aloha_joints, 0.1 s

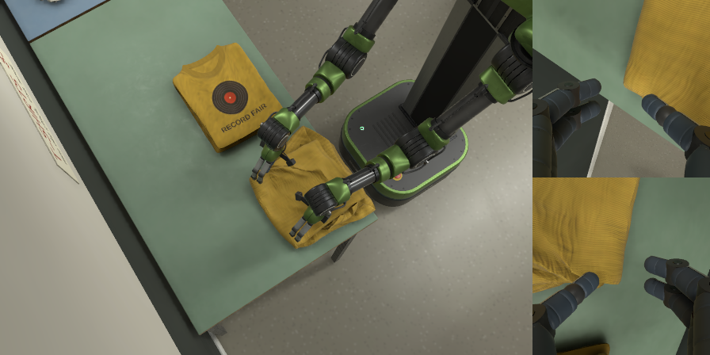R joints -16 44 55 -1 -106 -7, 750 -19 898, 51 21 -84, 77 32 55, 42, tips 0 -30 145, 12 30 146, -12 29 147. L joints -2 38 66 2 -110 15, 750 213 898, 54 12 -83, -82 -18 -55, 38, tips 0 28 146, 12 -27 147, -12 -27 147. Torso joints 610. Base. Camera 1030 483 2715, -15 -25 -96, -84 54 -1
[-0.036, 0.668, 1.145, 0.032, -1.919, 0.260, 0.30, 0.000, 0.028, 0.146, 0.012, -0.027, 0.147, -0.012, -0.027, 0.147, -0.283, 0.772, 0.958, -0.015, -1.842, -0.117, 0.33, 0.000, -0.030, 0.145, 0.012, 0.030, 0.146, -0.012, 0.029, 0.147, 0.610, 0.000, 0.000, 0.000]

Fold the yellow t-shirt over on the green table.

[-0.036, 0.652, 1.221, 0.023, -1.943, 0.258, 0.30, 0.000, 0.028, 0.146, 0.012, -0.027, 0.147, -0.012, -0.027, 0.147, -0.278, 0.740, 1.063, -0.008, -1.873, -0.121, 0.33, 0.000, -0.030, 0.145, 0.012, 0.030, 0.147, -0.012, 0.029, 0.146, 0.610, 0.000, 0.000, 0.000]
